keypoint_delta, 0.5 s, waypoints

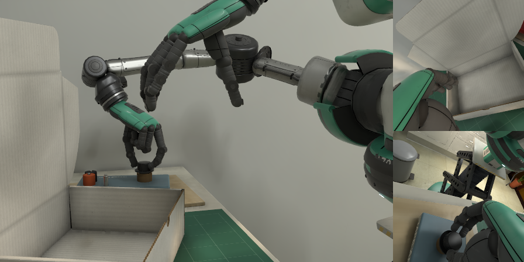R -116 218 986, 0 100 1, 97 0 -25, 27, tips 14 25 124, 25 67 125, 5 67 125, -10 42 56, -22 41 51. L -3 52 618, 0 100 1, 99 -1 16, 96, tips 15 12 123, 21 -106 124, 4 -106 125, -13 -107 122, -28 -104 102. Base. Camera 296, 0 15 99, 100 1 0

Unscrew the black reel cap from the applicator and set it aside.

R500500502533501541468501457t501496500i499504501m500504500r500499506l500499506 L500500501500500499500500499 B500500500
